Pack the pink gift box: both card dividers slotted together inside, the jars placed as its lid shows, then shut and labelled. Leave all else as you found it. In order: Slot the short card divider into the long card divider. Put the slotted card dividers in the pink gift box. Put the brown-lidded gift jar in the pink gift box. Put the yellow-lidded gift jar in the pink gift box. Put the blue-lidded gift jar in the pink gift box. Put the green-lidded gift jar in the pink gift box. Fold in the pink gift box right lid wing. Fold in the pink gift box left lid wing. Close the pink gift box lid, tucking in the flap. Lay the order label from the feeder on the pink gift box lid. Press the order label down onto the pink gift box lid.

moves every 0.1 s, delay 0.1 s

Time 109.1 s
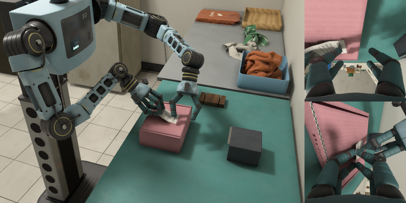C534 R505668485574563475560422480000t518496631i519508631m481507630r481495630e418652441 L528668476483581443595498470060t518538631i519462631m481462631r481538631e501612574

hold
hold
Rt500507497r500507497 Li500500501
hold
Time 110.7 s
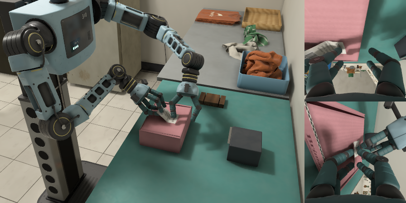C534 R506666485579555473552417483010t518488631i519514631m481514631r481488630e417652440 L528669476483581444595499470060t518538631i519462631m481462631r481538631e501613574

R501495499498500492500t500467496i500519500m500519500r500465497 Li500499501
R500496500498500492500t500477496r500473496
R499496500497500492500i500504500r500483497
R498497501497500493500r500487498
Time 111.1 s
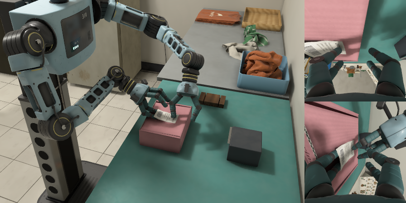C534 R507664484584547472544412485062t518457628i519535631m481535631r481457628e417651439 L528669476483581444595499469060t518538631i519461631m481462631r481538631e501613574

R498498501497500493500t500504502i500492499m500492499r500506502
R498498501498500493500t500517502i500480497m500480497r500523501
R499497500498500493500t500526499i500469491m500469491r500536496
R501496499t500522498r500532495
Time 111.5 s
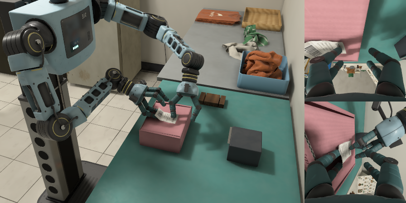C534 R507663485587538470536408488035t518469629i519520629m481520629r481471630e416651438 L528669476483581444595499470060t518538631i519462631m481462631r481538631e501613574

R501496499t500509500i500491498m500491498r500515498
R500494499t500503501i500503503m500502503r500503501 Li500503500
R499493499t500500502i500507505m500507505r500498502
R499494499i500506504m500506504r500498501 Li500504500
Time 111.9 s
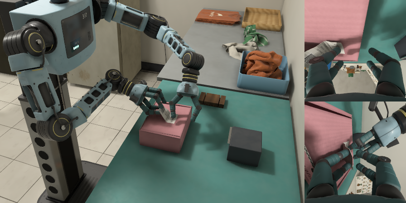C534 R508662484588536470534407488016t518478629i519511627m481510627r481480629e416651438 L528669476483581444595499470063t518538631i519459632m481462631r481538631e501613574

R500495499 Li500505500
R499496500i500503502m500503502
R497497501t500501500
R494498502i500502501m500502501r500501500 Li500506500
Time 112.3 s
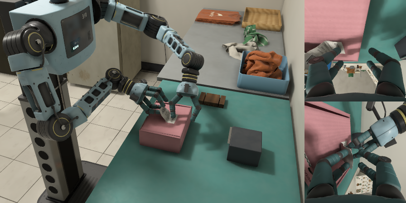C534 R508660484588536470534407488023t518476631i519516630m481515630r481477630e417651438 L528669476483581444595499470062t518538631i519459631m481462631r481538631e501613574

R492498503r500501500
R490498503r500501500 Li500507499
R489498503
R488498504i500501500m500501500 Li500508500
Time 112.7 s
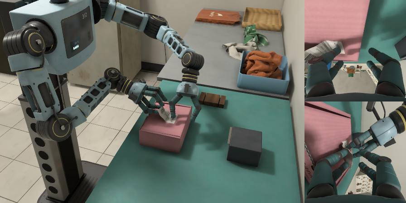C534 R506661485588536470534407489025t518475631i519517631m481516630r481475631e416651438 L528669476483581444595499470063t518538631i519459631m481462631r481538631e501613574

R488498504 Li500508500
R491499503t501502499 Li500508500
Rt501501500 Li500506500
Li500502501
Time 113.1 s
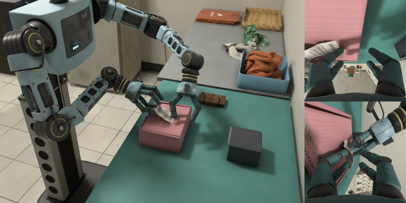C534 R503660486588536470534407488024t519477631i519517631m481517630r481477631e414652438 L528669476483581444595499470056t518538631i519466630m481462631r481538631e501613574

R499500500 Li500501501
Li500500501
Li500499501
L500501500i500498501
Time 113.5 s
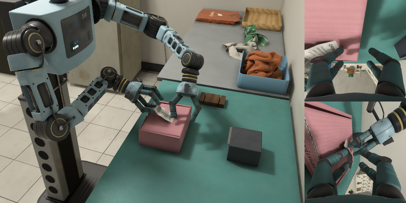C534 R503660486588536470534407488024t519477631i519517631m481517630r481477631e414652438 L528669476483581444595499470056t518538631i519466631m481462631r481538631e501613574

L500496500
L501490500i500497501
L503485499
L505483498i500498500
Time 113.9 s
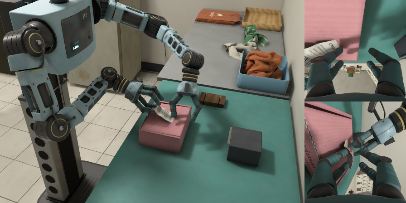C534 R503660486588536470534407488024t519477631i519517631m481517630r481477631e414652438 L529668476483581444595499470058t518538631i519464632m481462631r481538631e501612574

R501500499
R504501498 L502493499
R507503497 L500497500
R507503497
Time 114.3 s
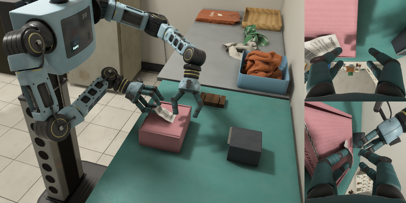C534 R504660485588536470534407488024t519477631i519517631m481517630r481477631e414652438 L530664476484581443595498470060t518538631i519462632m481462631r481538631e502611573

R507504497
R507503497
R505502498
hold
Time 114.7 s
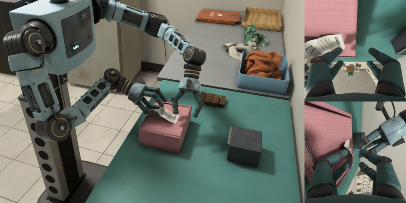C534 R507662484588536470534407488024t519477631i519517631m481517630r481477631e415651438 L530664476484581443595498470060t518538631i519462632m481462631r481538631e502611573

hold
hold
hold
hold
hold
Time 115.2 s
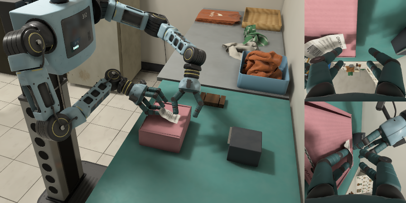C534 R507662484588536470534407488024t519477631i519517631m481517630r481477631e416651438 L530664476484581443595498470060t518538631i519462632m481462631r481538631e502611573

hold
hold
Rt500499500i500502500m500502500r500499500
Rt500493500i500510501m500511501r500492500
Rt500486500i500519501m500519501r500485501
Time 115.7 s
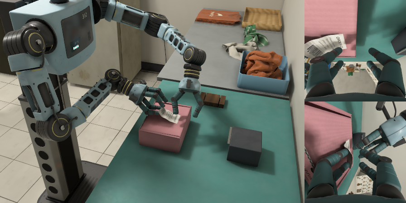C534 R507662484588536470534407488026t519476631i519518631m481518630r481477631e416651438 L530664476484581443595498470060t518538631i519462632m481462631r481538631e502611573

Rt500485500i500521500m500521500r500484500
Rt500487500m500515500r500486500
Rt500491499r500489499 L500500501
hold
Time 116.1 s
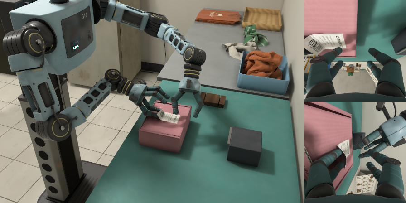C534 R507662484588536470534407488063t519459631i519539631m481538631r481460631e416651438 L530664476484581443595498470060t518538631i519462632m481462631r481538631e502611573

hold
Rt499498500 L499499500
Rt499500500i500498500m500498500r500500501
Rt500506501i500492500m500493500r500508501
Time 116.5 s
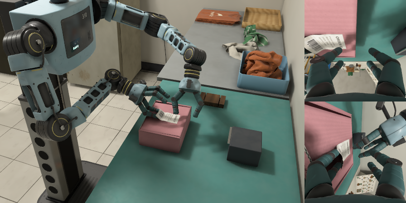C534 R507662484588536470534407488067t518456630i519540631m481539631r481456631e416651438 L530664476484581443595498470060t518538631i519462632m481462631r481538631e502611573

Rt500510500i500486499m500487499r500515500
Rt500512500i500484499m500484498r500518499
Rt500506500i500493499m500492499r500509499
Rt500508499i500493499m500493499r500507499
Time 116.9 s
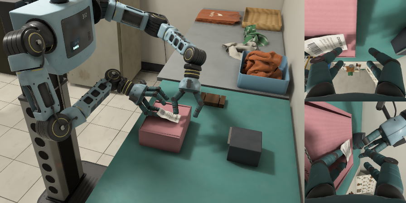C534 R507662484588536470534407488042t518467631i519526630m481526630r481471631e416651438 L530664476484581443595498470060t518538631i519462632m481462631r481538631e502611573

Rt500505500i500497500m500497500r500502500 L499501500
Ri500498500m500498500r500501500 L498505500
Rt500502500r500501500 L498508500
L497510500
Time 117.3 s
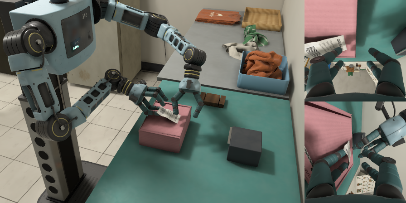C534 R507662484588536470534407488035t518472631i519524630m481523630r481473630e416651438 L530665476484581443595498470060t518538631i519462632m481462631r481538631e502611573

Ri500500501m500500501 L497510499
L497511499
L498509499
hold
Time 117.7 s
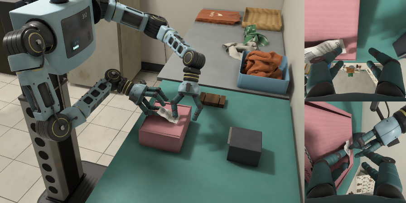C534 R507662484588536470534407488035t518473630i519524631m481524631r481473630e416651438 L530668475483581443595498470060t518538631i519462632m481462631r481538631e501612573

R497500500t500500501r499500501
R494500502e500499497
R490499503m500501500r499500500
R487499504i500501500r499501500
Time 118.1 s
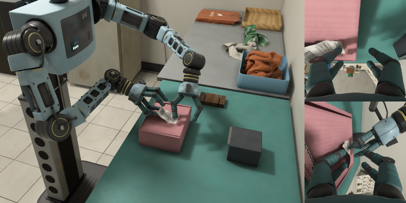C534 R506662485588536470534407488035t518472631i519524631m481524631r481472631e415651438 L530669475483581443595499470060t518538631i519461631m481462631r481538631e501613572

R482496500 Li500501500
R475491492 L499501500500500499500i500504500
R473488477501499504500 Li500506500
R476486461502498510500t500501499i500499500m500499500r500503499 L499502500i500506500
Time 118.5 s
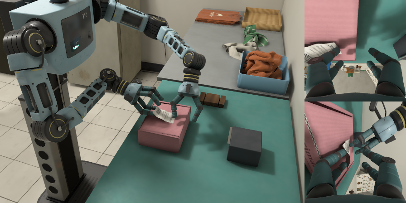C534 R501661484588536470534407488036t518472631i519524631m481524631r481472632e413651437 L530669476483581444595499470063t518538631i519459631m481462631r481538631e501613572

R486487447504496519500e487481454
R497489439505494526500t500501500e495474451 Li500504500
R505491436507492531500e503468451 Li500504500
R509492436508491533500e507465454 Li500505500
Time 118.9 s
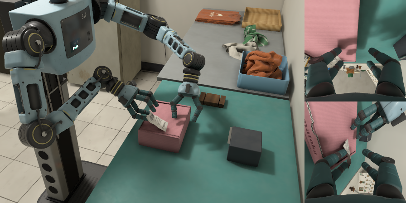C534 R497658468580555476553416487034t518473631i519524631m481524631r481474631e408647424 L530669476483581444595499470061t518538631i519461631m481462631r481538631e501613572

R509492440508491531500
R508492448508491527500
R506493462507493520500
R503495477 Li500506500
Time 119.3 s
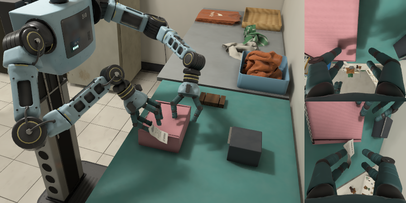C534 R500656448558581489580441488033t518474631i519524631m481523631r481474631e410634409 L530669475483581444595499470061t518538631i519461631m481462631r481538631e501613572

R501498490502498506500
Li500506501
R499500500
hold
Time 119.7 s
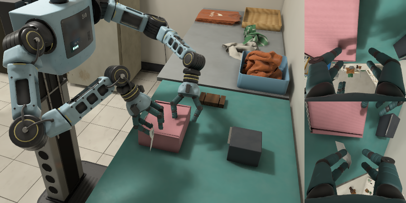C534 R500656446554584492583445488033t518474631i519524631m481523631r481474631e411633408 L530669475483581444595499470060t518538631i519462631m481462631r481538631e501613572

hold
hold
Li500506500
R500500501
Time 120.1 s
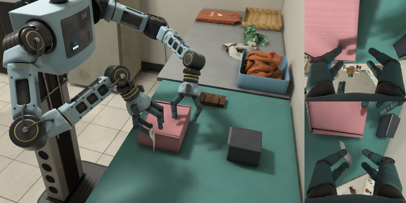C534 R500656446554584492583445488033t518474631i519524631m481523631r481474631e411633408 L530669476483581444595499470060t518538631i519462631m481462631r481538631e501613572

hold
hold
hold
R499489501 L500492500e502494502
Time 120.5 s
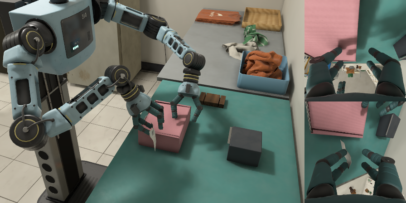C534 R500656446554584492583445488033t518474631i519524631m481523631r481474631e411633408 L530669476483581444595499470060t518538631i519462631m481462631r481538631e501613572

R500477502 L501483503e503490506
R502468507500501498500 L507477513498499498500i500503500e504487515
R506467515499502497500 L513477526497498498500i500497500e501490525
R510475526498504494500 L520481538496497497500i500496500
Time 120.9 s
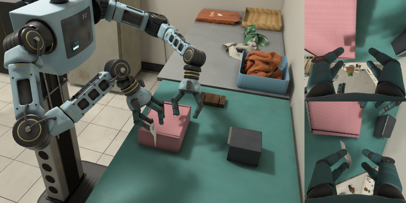C534 R501648447555583491582444487033t518474631i519524631m481523631r481474631e415632408 L531664478485581443596497471056t518538631i519466631m481462631r481538631e502610576

R515485535497505492500 L523485544496497497500i500496500
R518493541497506490500 L521489541
R520497543497506489500 L518491533498498498500
R520499543497506488500 L510495521
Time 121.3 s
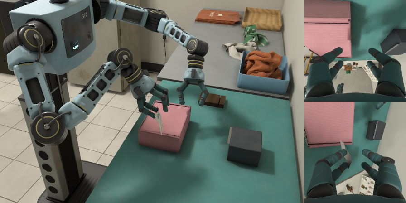C534 R507645458562577485576437485033t518474631i519524631m481523631r481474631e425635416 L538659491488579439596494473059t518538631i519463631m481462631r481538631e501609587

R519500543497506488500
R519500543498506488500
R519500543498505488500
R518500540498505488500
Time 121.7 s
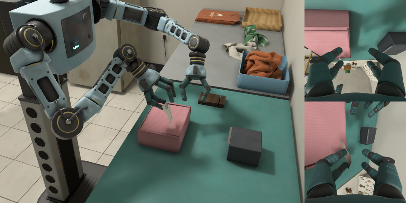C534 R513645472569569479566427482033t518474631i519524631m481523631r481474631e434638427 L540659493489579439596493474059t518538631i519463631m481462631r481538631e500608588

R515500536498504490500 L499499500
R510499525499502493500e513500518
Re508499508
R501499505500500498500
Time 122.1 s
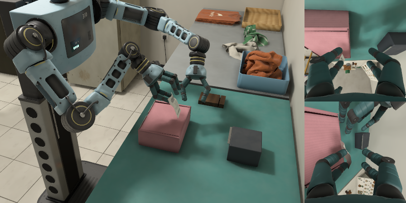C534 R518645481574562475559422481033t518474631i519524631m481523631r481474631e438639434 L540659494489579439596493474059t518538631i519463631m481462631r481538631e500608588

R499500500
hold
hold
hold
hold
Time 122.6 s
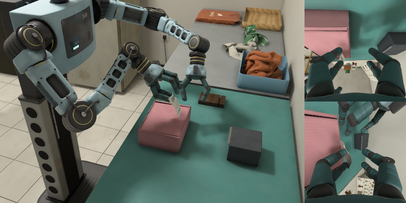C534 R518645481575561475558421481033t518474631i519524631m481523631r481474631e439639435 L540659493489579439596493474059t518538631i519463631m481462631r481538631e500609589

hold
R498499498
hold
hold
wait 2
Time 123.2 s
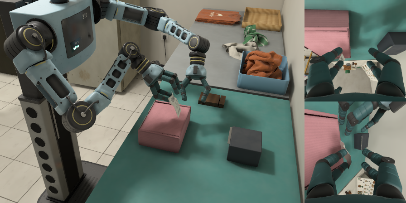C534 R518645481575562475559421481033t518474631i519524631m481523631r481474631e439639435 L540659493489579439596493474059t518538631i519463631m481462631r481538631e500609588

R495508501499500497500
R491517502499500494500
R486524503498500492500
R484525504498499492500 L498500498
R483525504497499492500 L492502490500501501500
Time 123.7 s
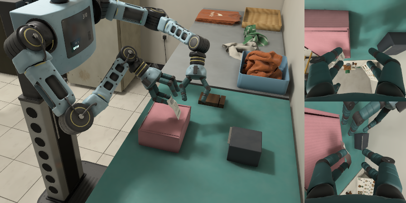C534 R516648481577558474555418482033t518474631i519524631m481523631r481474631e436641434 L540659493489579439596493474059t518538631i519463631m481462631r481538631e500609588

R483523505497500492500 L486505481501502502500
R483522505498500493500 L480507472502502503500
R484520504498500493500 L477508468503503503500e505501473
R486519504498500494500 L475509466504503503500
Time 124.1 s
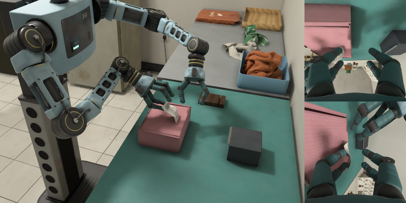C534 R511657483583549473547413485033t518474631i519524631m481523631r481474631e429644432 L536661488487579440596496472059t518538631i519463631m481462631r481538631e501610583

R487518503498500495500 L476510468503503502500
R488517503499500496500e493503498 L480513475503502502500
R489516503499500496500 L486515483
R492511503 L490517490
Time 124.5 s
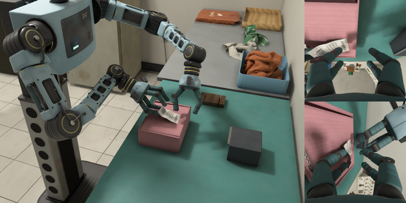C534 R507662484585544472542410486033t518474631i519524631m481523631r481474631e426645431 L529664478483581444595499469059t518538631i519463631m481462631r481538631e502611576

L494517495
L496512498
hold
R499500500
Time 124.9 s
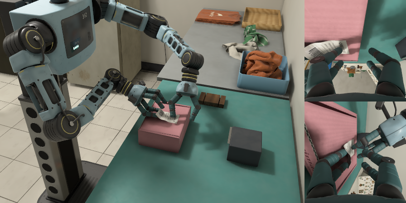C534 R506664485586542471540409487033t518474631i519524631m481523631r481474631e425646432 L528669476482581444595500469059t518538631i519463631m481462631r481538631e501613574

L499503500
Li500499500
hold
L499502500
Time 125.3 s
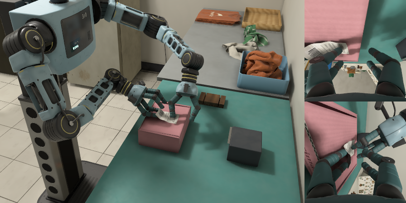C534 R505665485586542472540409487033t518474631i519524631m481523631r481474631e425646432 L527669477482581444595500469059t518538631i519463631m481462631r481538631e501613574

hold
R500499500
Li500498501
R500499500
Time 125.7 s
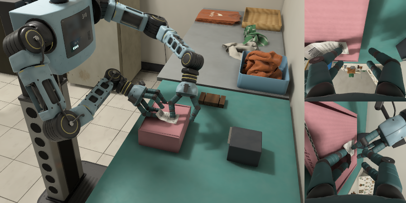C534 R506664485586542472540409487033t518474631i519524631m481523631r481474631e425646432 L527669476481581444595501469059t518538631i519463631m481462631r481538631e501613574

hold
R500500500
hold
hold
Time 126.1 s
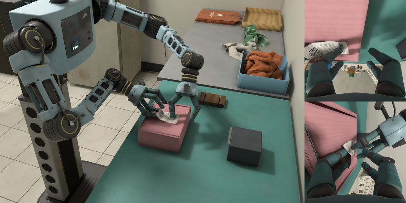C534 R506664485586542471540409487033t518474631i519524631m481523631r481474631e425646432 L527669477482581444595501469059t518538631i519463631m481462631r481538631e501613574

R500498500499500498500
R501496500499500497500 Li500497501
R501494500499500496500t500498500i500502500m500502500r500498500
R501494500499500496500t500495500i500505500m500505500r500495500
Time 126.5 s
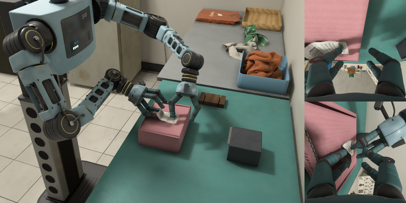C534 R506664484587541471539409487033t518474631i519524631m481523631r481474631e425645432 L527669477482581444595500469059t518538631i519463631m481462631r481538631e501613574

R501494500499500496500t500488500i500512500m500512500r500488500
R501494499498500496500t500475499i500523500m500523500r500474499
R500494499498500496500t500468498i500525500m500525500r500467498
R500494499498500496500t500471496r500469496
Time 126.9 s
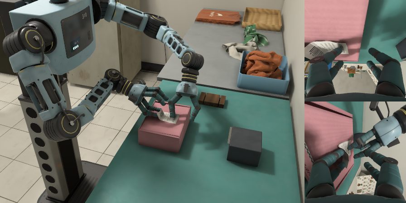C534 R507661484588536471534407489061t518460631i519538631m481538631r481460631e426645432 L527669477482581444595500469060t518538631i519462631m481462631r481538631e501613574

R500496499499500496500t500474495r500472495
R501497498499500496500t500496499m500505500r500473494
R501498498t501500500i500502500r500476494
R501498498t501503501r500483496 Li500496500
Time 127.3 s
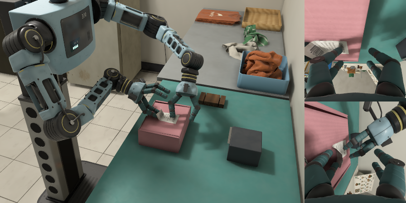C534 R507659485590532470531405490095t518440629i519552631m481552631r481447631e426645432 L527669477482581444595500469059t518538631i519463631m481462631r481538631e501613574

R502496498t500505501r500497499
R502496498t500505501r500499500
R502496498r500502500
Rr500506501
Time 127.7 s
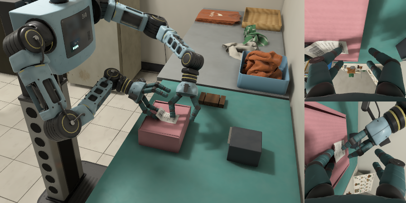C534 R507658484590531470530405490092t519445631i519553631m481553631r481437629e426645431 L528669476482581444595501469060t518538631i519462631m481462631r481538631e501613574

R499498500r500508501
Rr500507501
Rr500505501
hold
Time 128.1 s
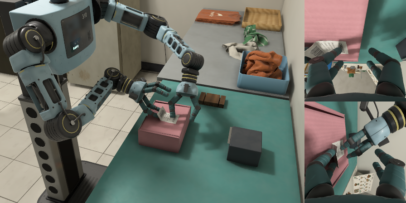C534 R508657484590531470530405490090t519446631i519553631m481553631r481445630e426645431 L528669476482581444595500469060t518538631i519462631m481462631r481538631e501613574

hold
hold
Li500498501
hold
